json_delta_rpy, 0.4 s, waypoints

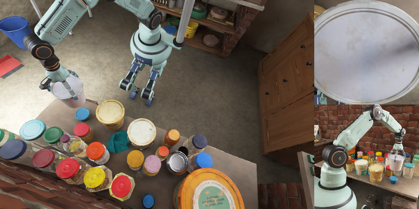R 553 -202 314, 0 1 -100, -40 -91 -1, 142, tips 0 -85 144, 71 39 146, -71 40 146. Base. Camera 828 327 977, -51 -8 -86, -37 92 13

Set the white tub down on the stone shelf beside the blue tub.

{"arm": {"position": {"x": 0.7, "y": -78.7, "z": -63.8}, "rotation": {"roll": -0.5, "pitch": 0.3, "yaw": -0.5}, "grip": 0.94, "thumb": {"thumb_x": 0.0, "thumb_y": 11.6, "thumb_z": 4.1}, "index": {"index_x": -15.4, "index_y": -9.4, "index_z": 5.0}, "middle": {"middle_x": 16.4, "middle_y": -10.2, "middle_z": 5.5}}}
